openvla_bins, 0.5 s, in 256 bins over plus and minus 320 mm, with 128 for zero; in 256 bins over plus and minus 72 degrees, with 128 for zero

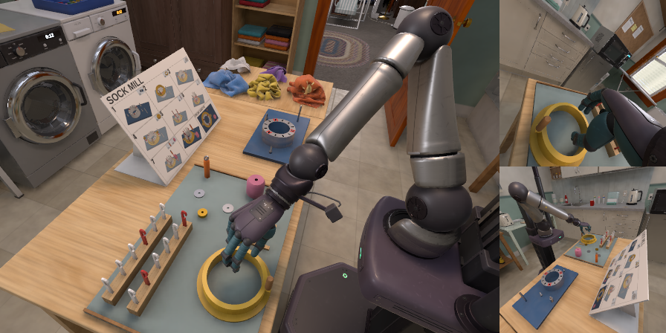R -10 190 563, -27 81 52, -72 19 -67, 44, tips 15 17 124, 24 76 125, 6 77 125, -10 40 66, -21 39 60. Base. Camera 624, 7 -74 -67

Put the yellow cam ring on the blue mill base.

141 117 136 128 128 128 118 128 128 128 128 128 128 128 128 128 128 128 128 128 128 128 128 128 128
